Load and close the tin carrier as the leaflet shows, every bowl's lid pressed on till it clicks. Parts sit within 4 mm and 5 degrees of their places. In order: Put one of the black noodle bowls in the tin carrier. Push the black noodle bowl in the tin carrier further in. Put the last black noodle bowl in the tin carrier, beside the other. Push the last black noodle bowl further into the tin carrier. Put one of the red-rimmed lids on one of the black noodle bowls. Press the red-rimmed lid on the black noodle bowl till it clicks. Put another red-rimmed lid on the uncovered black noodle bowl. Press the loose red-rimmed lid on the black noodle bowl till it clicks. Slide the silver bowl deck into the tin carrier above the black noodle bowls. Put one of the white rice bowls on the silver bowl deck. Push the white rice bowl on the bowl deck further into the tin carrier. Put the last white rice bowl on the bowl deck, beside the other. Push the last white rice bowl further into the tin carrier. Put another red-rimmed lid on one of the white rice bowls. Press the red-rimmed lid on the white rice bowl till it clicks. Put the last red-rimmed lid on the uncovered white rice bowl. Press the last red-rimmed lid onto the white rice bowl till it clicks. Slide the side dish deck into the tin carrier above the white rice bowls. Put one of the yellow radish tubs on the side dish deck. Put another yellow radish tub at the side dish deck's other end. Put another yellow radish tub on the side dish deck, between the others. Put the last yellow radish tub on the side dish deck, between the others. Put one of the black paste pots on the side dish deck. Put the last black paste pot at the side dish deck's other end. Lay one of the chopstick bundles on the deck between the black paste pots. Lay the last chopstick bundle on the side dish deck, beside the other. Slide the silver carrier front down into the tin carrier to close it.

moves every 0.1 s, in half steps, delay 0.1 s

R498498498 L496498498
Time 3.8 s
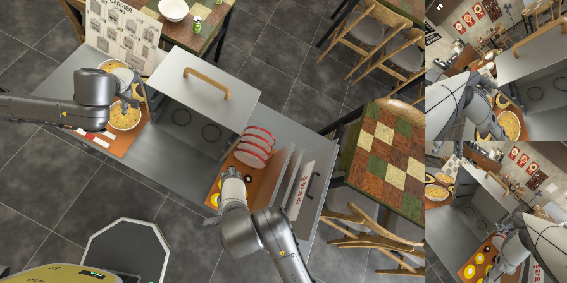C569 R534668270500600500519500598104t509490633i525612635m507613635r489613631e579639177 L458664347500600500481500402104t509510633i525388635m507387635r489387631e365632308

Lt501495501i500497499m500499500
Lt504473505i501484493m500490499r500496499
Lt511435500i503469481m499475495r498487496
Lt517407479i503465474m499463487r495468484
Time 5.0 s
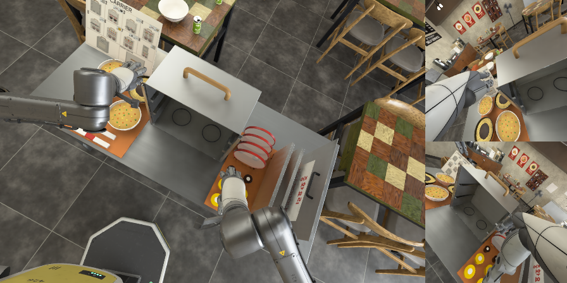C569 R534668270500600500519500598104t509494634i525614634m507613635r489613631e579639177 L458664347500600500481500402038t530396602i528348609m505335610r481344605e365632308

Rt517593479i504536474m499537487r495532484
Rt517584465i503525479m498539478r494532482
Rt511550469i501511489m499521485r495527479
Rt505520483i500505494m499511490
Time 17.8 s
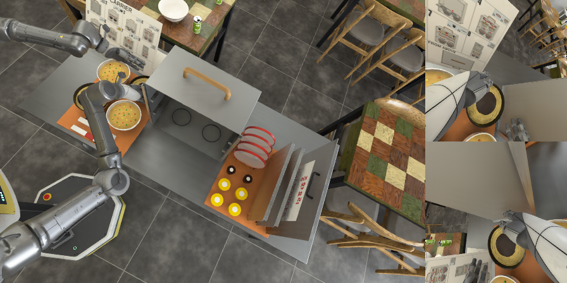C569 R449718400501537593568568472040t530604601i529655604m505666610r481657605e437717281 L444718412568537436472432432038t530396601i528348609m505335610r481344605e314680410

R492526500502508500500 L500524494500506500500
R490542502500508500500 L500542494500506500500
R492550504500508498500 L500550494502506500500
R496548502e472522499 L498550494
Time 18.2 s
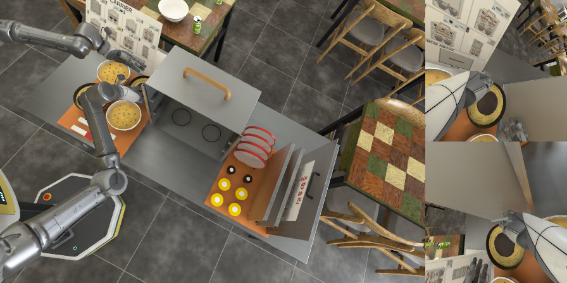C569 R448723400505537593567568470040t530604601i529655604m505666610r481657605e434720281 L444723411566537434470432433038t530396601i528348609m505335610r481344605e315682410

R496540500e474520498 L500540494
R496528502 L502528490500500500500
R496516506 L504514484
R494504512 L504504480
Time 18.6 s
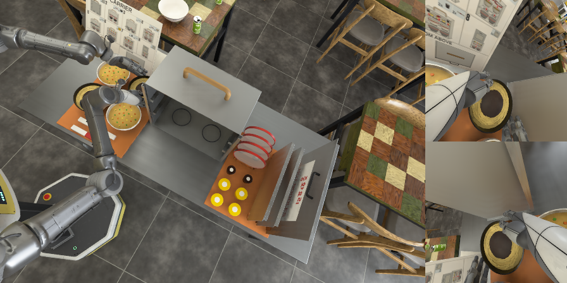C569 R447732401507537593567567468040t530604601i529655604m505666610r481657605e429724281 L444732410564537433469432433038t530396601i528348609m505335610r481344605e316687409

R490498516 L506498476
R492494516 L506494478
R494488510 L506488484i501498497
R496470506m500499501 L504472488i500498497m500499500r501501501
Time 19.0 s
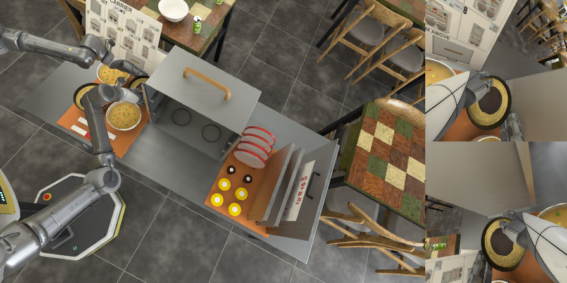C569 R446733405508537593567567468040t530604601i529655604m505667609r481658603e427722283 L445733407564537433469433433038t530396601i529347608m505334609r480343604e316688408

R496450502m500498502r501497503 L502452490i500496495m500499500r501501502
R496432500m500497503r502496505e516468518 L502432490i500496496m501501502
R494424498m500497504r502496505e522462518 L500424490m501504505r502502503
R492424490m501497504r502497504e524466514 L498426482i501497497m501505506r502504505
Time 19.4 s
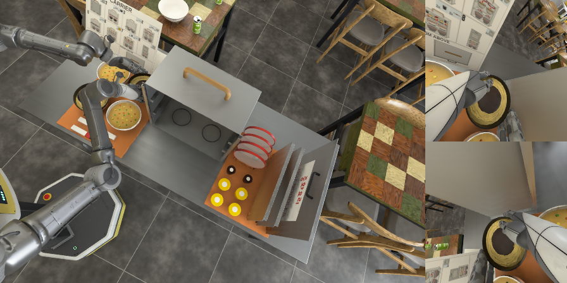C569 R446726406508537592566567467041t530604601i529655604m504667608r480659602e428719286 L446725407565537434470432433041t530396601i528346607m504331606r480340601e316685409

R488434478502498502500m501496505r502496506e522478504 L491434468498500498500r502505506e492468506
R475450454502496502500r502495506e522502484 L479450442498498498500i500499498m500505506r502505507
R463466429502494500500m500495505e515524466 L467466419498498498500m500505506r502506507
R454480411502492500500m499496505r502493507e499548454 L458480399498498498500m499506507r502506507
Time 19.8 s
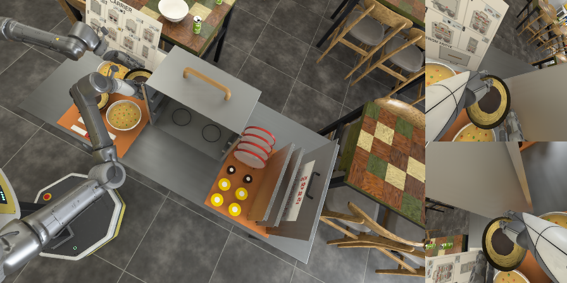C569 R444713401507537592566568468040t530604601i529655604m505667609r481659602e433715286 L443713402566538435471433432041t530396601i529345605m505332607r481341602e312678411

R450484405504490500500m499496505r502494507 L456484389498496498500i500499498r502505505
R450490401504490500500 L454490385498496498500i500499498r502505506
R452490401502492500500e497546448 L456492387496496498500i500498497
R458492403502492502500r502494507e501540448 L464494389496498498500m499505506r502506506
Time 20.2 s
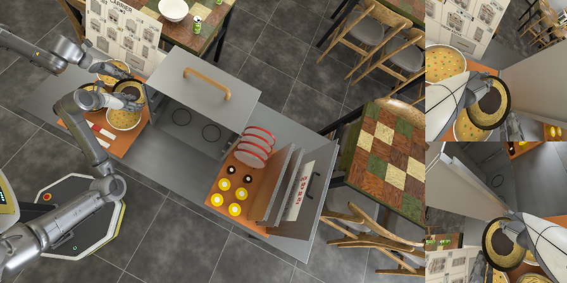C569 R435711381503537593568567471040t530604601i529655604m505666609r481658604e433726275 L434710383569538438474433430039t530396601i528347608m505334609r481343604e305680410

R470494405502492502500e505536444 L476494388496498498500i501497497r502506506
R498498408502490502500m499496504e515532432 L504498390496498498500
R528502411504490500500r502494507e527528418 L534502393496496498500i501497496m499505505r502505506e590600472
R554508413504490500500e534524405 L558506395496496498500i500498497m499504505e617634448
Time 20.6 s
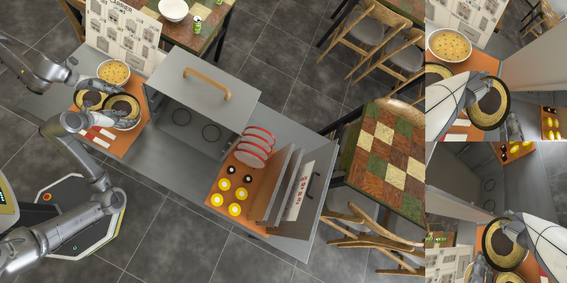C569 R430710361499538593569567473040t530604601i529655604m505666610r481657604e434733263 L429710363571538442478433429040t530396601i529345606m505334609r481344605e308688408

R564508415504490502500e518530404 L570508399496496498500i500500499m499505505e629644422
R566506417504490502500r502494507e482542416 L574508401496496496500i500501501e630634402
R569508419502490500500e473542420 L576508403496494496500m499506506e626622382
R573510431502490500500r502493507e493524418 L580510415498494496500r502506507e616606372
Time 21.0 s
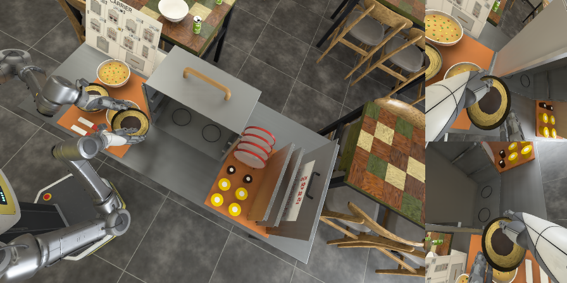C569 R443712343494537593570568477040t530604601i529655604m505666610r481658604e437740245 L442712345574538445481433428040t530396601i529345604m505334610r481343604e333714395

R583512446504490500500m499496505e517504418 L589512430498494498500e600580372
R593516468504490500500r502492508e527492430 L599516454496492498500r502507507e586556384
R602518488504490500500m499495506e531484447 L608518472496492496500e576532405
R604518498504490502500r502492509e535480461 L610518484496492496500r502507507
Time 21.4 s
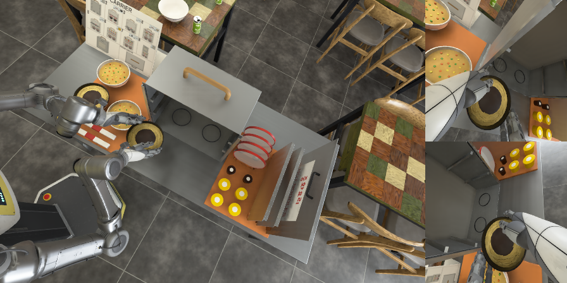C569 R461716331488538592572567482040t530604601i529655604m505667609r481657604e439742229 L460715333577539449485433427039t530396601i529345605m505334610r481343605e354730371

R604516502504492502500e535476469 L610518486498492496500m499505506e569480465
R604514502504492500500 L610518488498492496500r503507508e568468473
R604516502504490500500m499494506 L610518488496492496500e567466465
R604518502504490500500r503492509 L610518486496492496500m499506507e569466457
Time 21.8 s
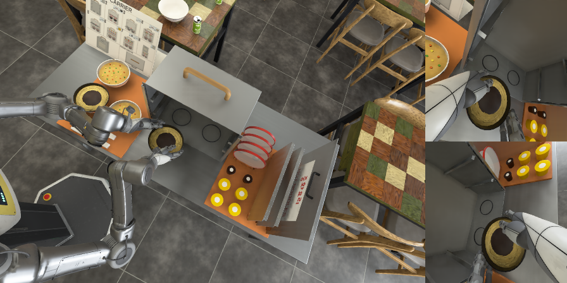C569 R483720330482538591573567486040t530604601i529655604m505666609r481657605e447736222 L482720332580539454490433426040t530396601i529345605m505333609r481343604e368727362

R604516502504490500500 L610516486498492496500m499506507e571462451
R602516502504492502500r503491509 L608516486498492496500e571458447
R594512504504492502500 L602514488496492496500r503507508e569454445
R572508505504494500500 L582510489496492496500m498506506e555460451
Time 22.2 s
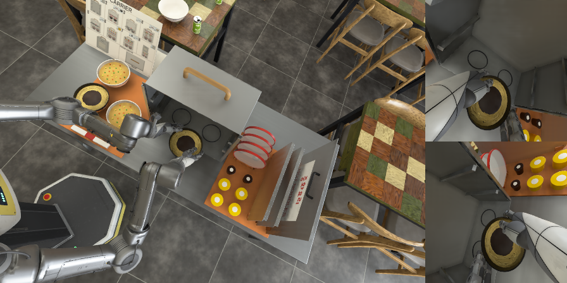C569 R506725329476538589573567491039t530604601i529655604m505665610r481657605e455729220 L505725331582539459494433426040t530396601i529345605m505334610r481343605e382719354

R548504507504496500500 L558504489e541468461
R522500508m499495506 L532500489498498496500r502507508e526478476
R504496508504498502500 L514496492
Lr502507507
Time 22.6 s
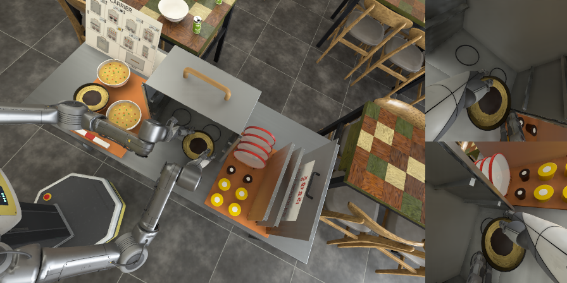C569 R519728329474538589574567493040t530604601i529655604m505665610r481656605e459724222 L518728331584539462497433426039t530396601i529345605m505335611r481343605e391713347

Rr502492509 Lr503508508
Lr503507507
hold
R490494512m499496504 L504494492m499504504
R496496522 L508494504
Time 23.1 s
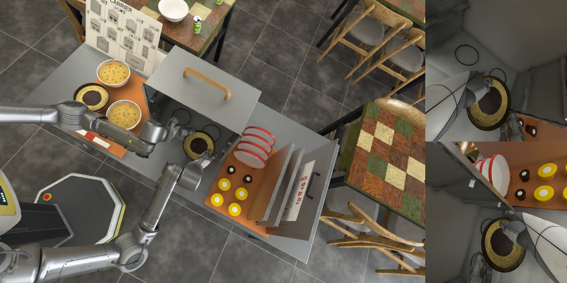C569 R520728329474538589574567493039t530604601i529655604m505665611r481656606e460724222 L518728331584539463498433426039t530396601i529345605m505335611r481344606e391712347

R503498536r502492508 L514498518m499504504
R511502554 L525502538
R517504566r502493507 L531504549m498504505r502506507
R519504568m499497503 L531504551
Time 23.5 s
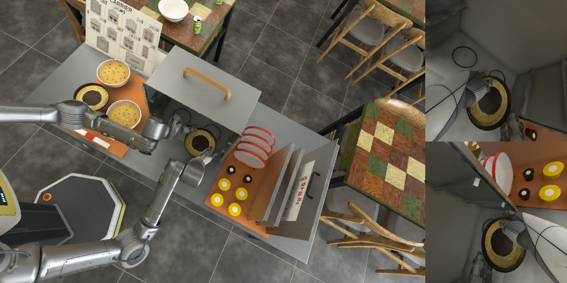C569 R523729334474538589574567493039t530604601i529655604m505665611r481656606e461722227 L521729336584539462498433426039t530396601i529345605m505335610r481344605e392710347

R515508562 L525508544
R507510546 L519508530
R501510534 L512512518m499504505r503506507
R498508520 L506510508r503506506
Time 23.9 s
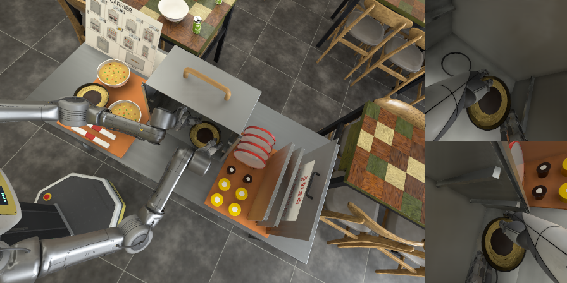C569 R528732345473538589574567494040t530604601i529655604m505665610r481657605e462718237 L526731347584539462497433426039t530396601i529345605m504334610r481343605e395706348

R498506512 L502504504m499504504r503507507
R498500502r503492508 L494500504m499503503e498496506
R498498492m499497504 L484498504m499503503r502505505
R490498480m499497503 L472498497r502504504
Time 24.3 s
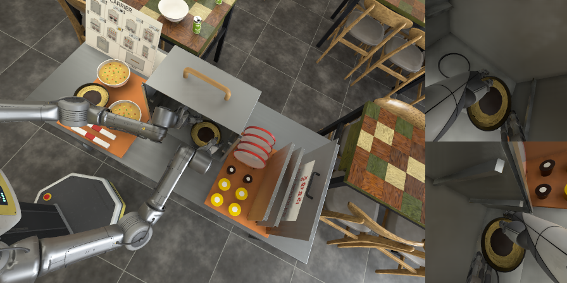C569 R529734346473537589574567494039t530604601i529655604m505664612r482655607e462718239 L527734349584538462497433426039t530396601i529345605m505336612r481345607e395705348

R477496468m500502499r501495505 L462498485m500500499
R461496459m501503496 L453498471m501497497r501502502
R451498457500500500500m501503496 L449500459
R447504461r498505495 L453504453500502498500m500498498r498496496e472536503
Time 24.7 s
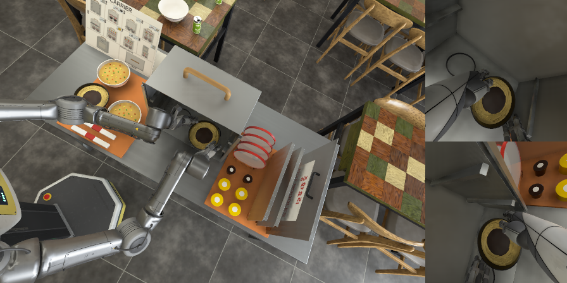C569 R526734341473536589573568494039t530604601i529655604m504665612r483649613e460722233 L520734347584537462496433426038t530396601i529345605m504336612r483349611e389712351

R445506469500500500500m500499500r498507493 L457508453r498495495
R440510479502502500500m500503496r498507493 L463512451498504500500r498495495
R436514485 L469514447
R438516491e472528479 L477514448500504500500
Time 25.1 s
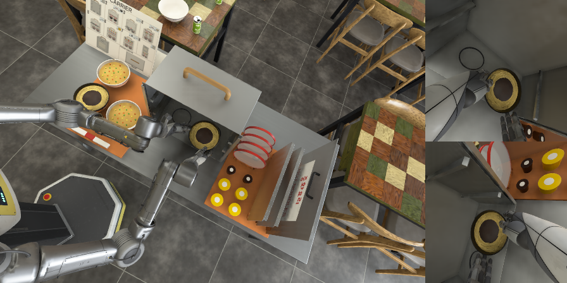C569 R515735334475536590573568493037t530604601i529655604m505660617r481655607e454729224 L512735337584537461495433426039t530396601i529345605m504334610r481344606e383720351

R448514497500500500500 L485514454
R470512511m500504495 L499514472
R490512522 L514510492
R511506530 L526506510498502500500
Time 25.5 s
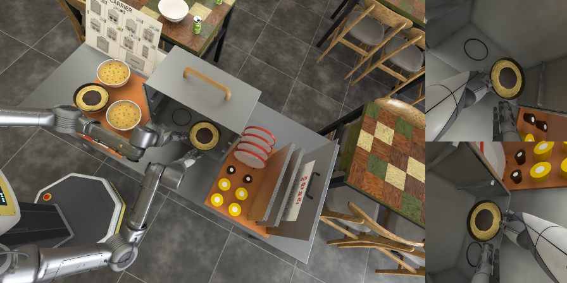C569 R505739333476536590573567493038t530604601i529655604m505662615r481656605e449735221 L509739327584537460494433426039t530396601i529345605m504334610r481343605e382723347

R521502532i500499501 L530502519e524472502
R527498530i500500501m500499500 L530498525
R527496530i501499502m500503496 L530496525
R525496530 L528496523
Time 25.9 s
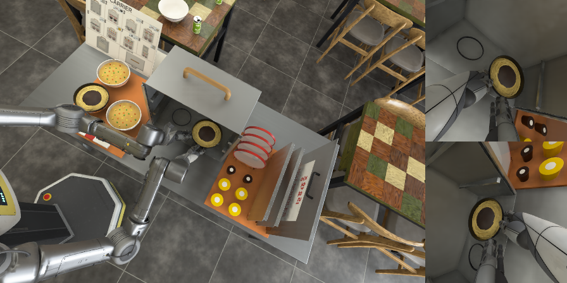C569 R509740339475536590573568493038t530604601i528656603m505662615r481656605e451733227 L516740331583537459494432427040t530396601i528344604m504334610r481343605e386719346

R523498528i501499501 L526496522
R520498522500502500500i501500500 L522496520e522468500
R518496518 L518496518e520468504
R514496516i502499501 L514496516e518474502
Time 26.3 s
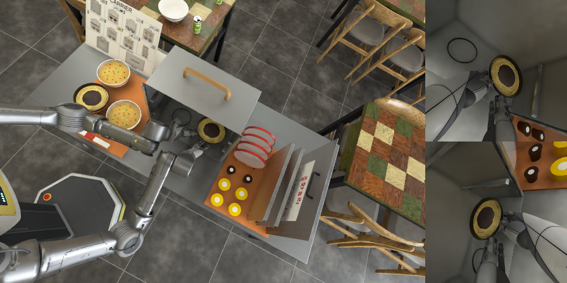C569 R514740344475536590573568493038t530604601i528656604m505662615r481656605e454729233 L522740335583537458494432427040t530396601i528345604m504334610r481343605e391714345

R510498512 L510498512i502501501e514482496
hold
R496496500i502499501 L496496500
R486498492 L486498490
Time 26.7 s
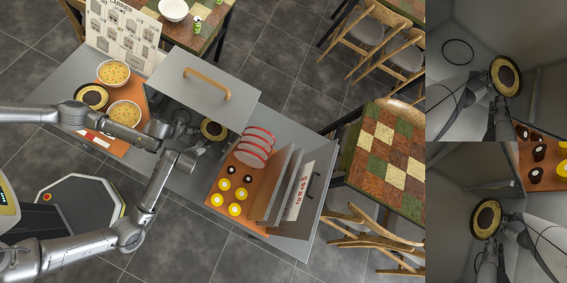C569 R517740347476536590573568492038t530604601i528655604m505662615r481656605e455727236 L525740338583537459494432427040t530396601i528345604m504334610r481343605e393710346

R478498484i502498501 L478498484i502501501
R476496482 L474496482
R478496484 L478496484i502501501
R486498490i501500501 L486498490i502501501
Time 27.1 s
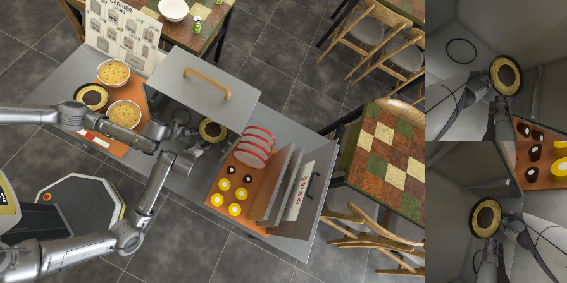C569 R514740344476536590573568492038t530604601i529654604m505662615r481656605e453730233 L522740335583537459494432427040t530396601i529345604m504334610r481343605e390713347

Ri499500501 L494498496i499500500
R498498500i498501500
hold
hold
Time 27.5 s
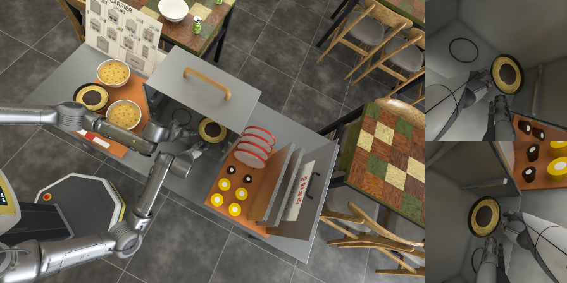C569 R513740343476536590573568492038t530604601i529654605m505662615r481656605e453731232 L520740334583537459494432427039t530396601i529346605m504334610r481343605e390715347

hold
R496498502 L494498502
R494498504 L494498502
L494496502
hold
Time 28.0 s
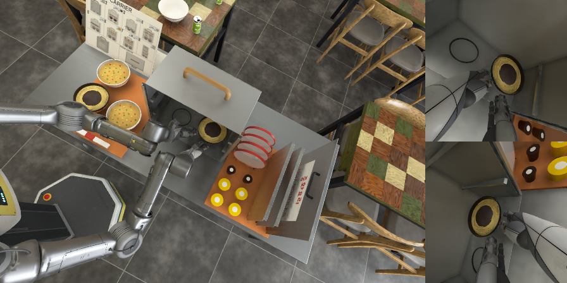C569 R512740343476536590573568493038t530604601i529655605m505662615r481656605e452731232 L520740334583537459494432427039t530396601i529346605m504334610r481343605e389715347

hold
hold
R488496488 L488496490
R478492476e498504476 L478494478
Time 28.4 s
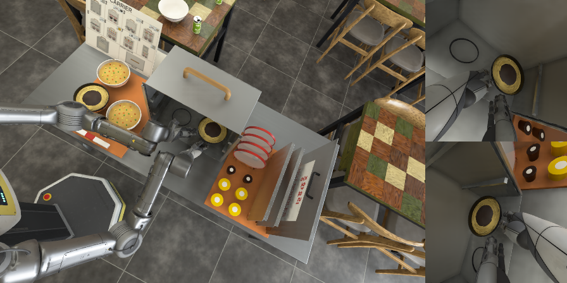C569 R512740343476536590573568493038t530604601i529655605m505662615r481656605e452731232 L520739334583537459494432427039t530396601i529346605m504334610r481343605e389715347

R469486457500498500500 L467486459
R467478441500496500500 L461478443500498500500e490516490
R481472426500490500500 L461470441500492500500e496516484
R503464422500484500500 L465462449500484498500e504502488
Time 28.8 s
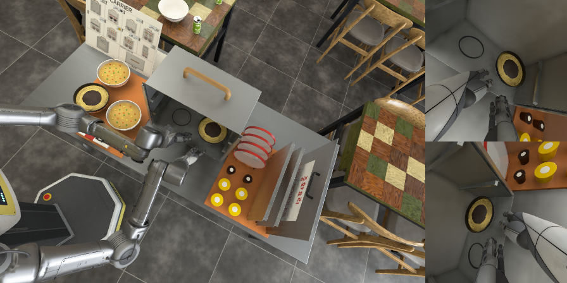C569 R506737333475536590573568493038t530604601i529655605m505662615r481656605e451733223 L513737325584537460495432427039t530396601i529346605m504334610r481343605e386719346

R529458417500476500500 L469460461500478500500e512492490
R543452417500470500500 L472454475500474500500e516492476
R537444429500472500500 L470448485500474500500e511504462
R521434448500476500500 L466436493500478498500e507506464
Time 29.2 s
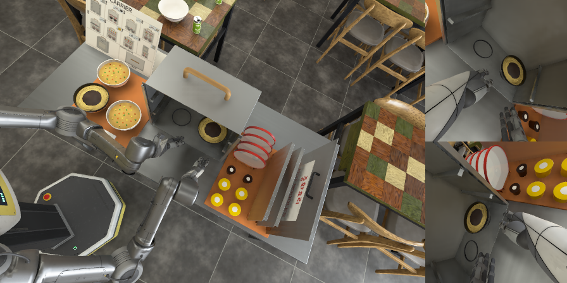C569 R512729317460536584573568506038t530604601i529655605m505662615r481656605e457726210 L507728318589537474507432427039t530396601i529345605m504334610r481343605e387719343

R490426478 L456428509e502498498
R462420507 L444422523e497490532
R434426525500502500500 L431428533500500500500e485502536
R419436531 L421438535500504500500
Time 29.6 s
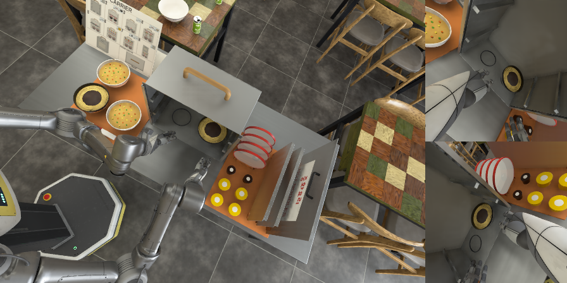C569 R509714313454536581573568511038t530604601i529655605m505662615r481656605e462718206 L498714321591537481512433427039t530396601i529345605m504334610r481343605e387720342

R409444532500502500500 L413444536500506500500
R405450534500504500500 L407448536
R401456538500504500500 L407454538500504500500e465516539
R403462540 L407462542500504500500e463514541
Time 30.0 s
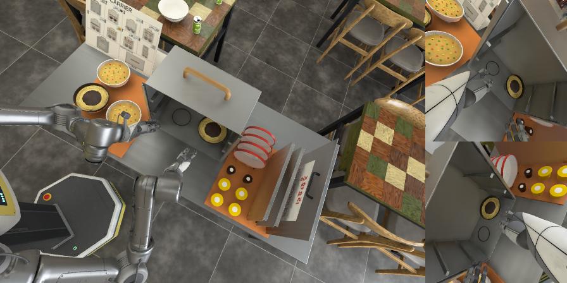C569 R491703320457537583573568508038t530604601i529655605m505662615r481656605e462719208 L480703328591537478510432427039t530396601i529345605m504334610r481343605e381724349

R405476548500502500500 L411478550500504500500e453520543
R411496556 L413496558500504500500e441528543
R415516564502502502500 L417516564500504500500e427532545
R417528570 L421528569500504500500e413536546
